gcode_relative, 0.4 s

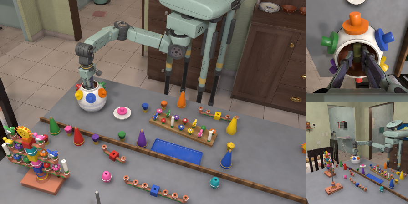R 743 -224 125, -1 0 -100, 96 26 -1, 21. Base. Camera 1468 773 1085, -60 -45 -66, -63 78 3

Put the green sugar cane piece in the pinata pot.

G91 G1 X0.2 Y0.0 Z-21.8 A0.0 B0.0 C0.0 S36.7
